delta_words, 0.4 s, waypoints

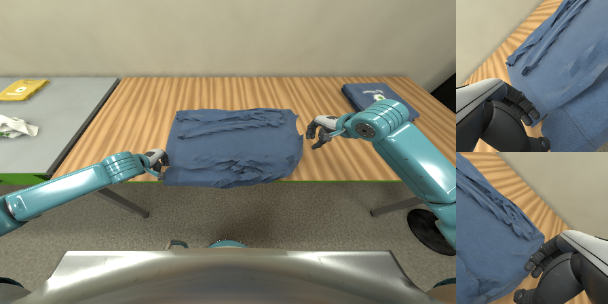R 301 422 343, 0 100 0, -1 0 100, 30, tips 15 24 125, 21 69 126, 4 69 126. L -257 539 296, 0 100 0, 0 0 -100, 30, tips 15 -24 124, 21 -69 125, 4 -69 125. Base. Head 0 55. Camera 585, 0 82 57, 100 0 0

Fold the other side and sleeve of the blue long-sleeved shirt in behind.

R right 0t500500500m500500500 L right 6 down 30 near 2 tipaway 0 open 1t500500500i500499499m500500499 B500500500 E499500
